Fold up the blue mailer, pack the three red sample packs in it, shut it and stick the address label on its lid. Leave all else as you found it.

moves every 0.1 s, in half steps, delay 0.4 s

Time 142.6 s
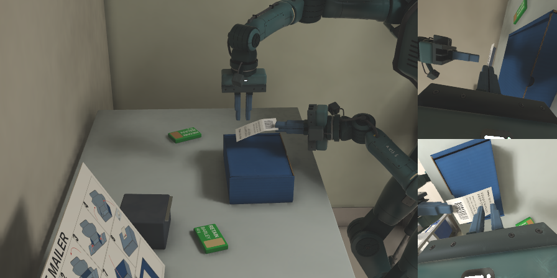C527 R517665610500600500400500500014e563607670 L539670610404507526507600498000e628683533

hold
L493528505500498500500
R500504500 L484554510
R498524499 L486560511500498500500
R498548499500498500500 L491548504
R497562496 L498540504
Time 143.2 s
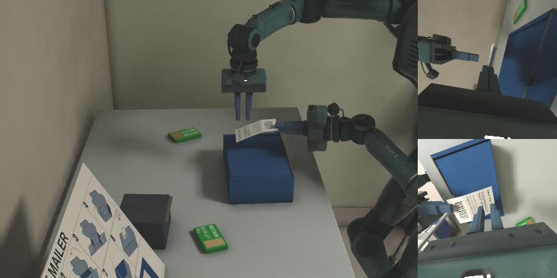C527 R517665610500600500400500500014e563607670 L538670610404507525507600498000e629683534

R499560497500496500500 L504532502
R499536497 L504518502
R500512500
hold
hold
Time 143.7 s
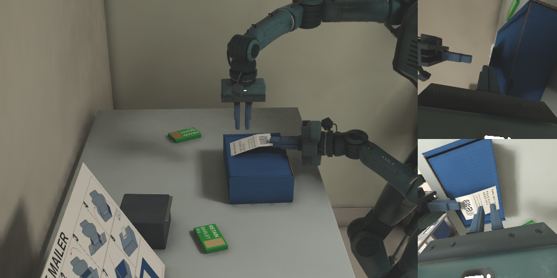C527 R517675610500600500400500499014e563614668 L536683612403507524507600498000e632685537

R499526502
R499550502
R499554502e502524492
R500542500e502516492
R502532501
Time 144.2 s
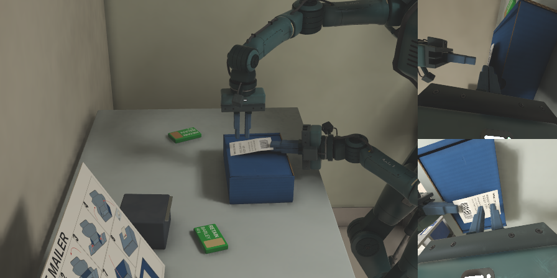C527 R517680610500600500400500498014e563615668 L536685612403507524507600498000e632686538

R502528501
R502522501
hold
L500500500
hold
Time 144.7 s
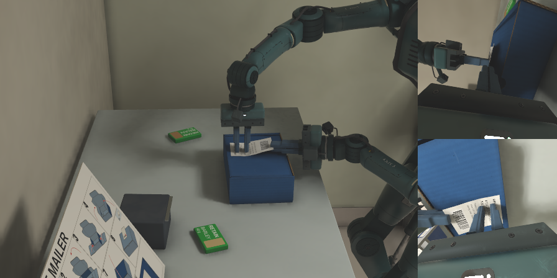C527 R516689610500600500400500498014e564620667 L536685612403507524507600498002e632685537

L500498500500500500510
L500496500
L500494500
hold
L503498499
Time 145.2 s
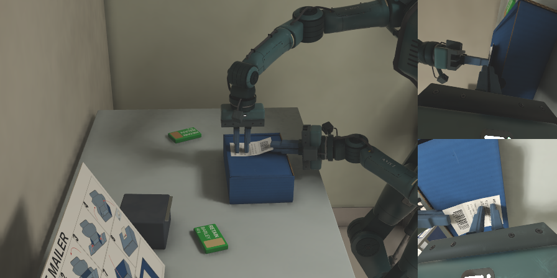C527 R516690610499600500400499498014e564620667 L536685612403507524507600498002e632685538

L523496494
L547494488
L560490483e541492472
R503516499 L563480482e540490471
R509500500 L564466483e540488471
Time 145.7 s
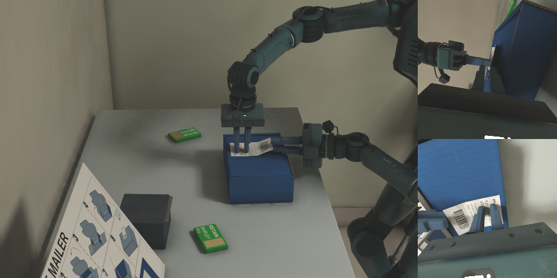C527 R516690610499600500400499498014e564620667 L538683612403507524507600498012e633685537

R521486499 L564458483e539488475
R541486498 L543470490e526492484
R554494500 L517488497e509496496
R539518502
R515532501
